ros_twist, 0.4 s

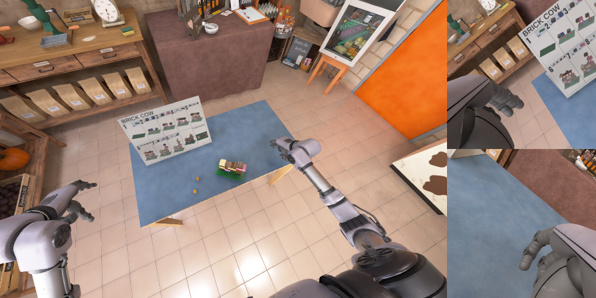R 454 -454 88, -1 0 -100, 100 4 -1, 28, tips 15 16 109, 24 76 110, 5 43 74, -11 40 66, -27 38 59. L 470 364 307, 0 0 -100, -100 0 0, 96, tips 15 12 123, 26 -105 124, 5 -106 125, -16 -106 122, -40 -102 103. Base. Head -23 62. Camera 219 -25 842, 43 -18 -88, -39 -92 0

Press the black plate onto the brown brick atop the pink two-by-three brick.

right_twist: {linear: {x: 0.065, y: -0.171, z: -0.104}, angular: {x: -0.01, y: 0.00, z: 0.85}}
right_gripper: {position: 0.026}
right_thumb: {thumb_x: 0.000, thumb_y: 0.000, thumb_z: -0.006}
right_index: {index_x: 0.000, index_y: 0.003, index_z: -0.004}
right_middle: {middle_x: 0.000, middle_y: 0.000, middle_z: 0.000}
right_ring: {ring_x: 0.000, ring_y: 0.000, ring_z: 0.003}
right_little: {little_x: 0.000, little_y: 0.000, little_z: 0.000}
left_twist: {linear: {x: 0.000, y: 0.000, z: 0.000}, angular: {x: 0.00, y: 0.00, z: 0.00}}
left_gripper: {position: 0.096}
left_thumb: {thumb_x: 0.000, thumb_y: 0.000, thumb_z: 0.000}
left_index: {index_x: 0.000, index_y: 0.000, index_z: 0.000}
left_middle: {middle_x: 0.000, middle_y: 0.000, middle_z: 0.000}
left_ring: {ring_x: 0.000, ring_y: 0.000, ring_z: 0.000}
left_little: {little_x: 0.000, little_y: 0.000, little_z: 0.000}
cmd_vel: {linear: {x: 0.000, y: 0.000}, angular: {z: 0.000}}
head: {pan: 0.00, tilt: 0.00}
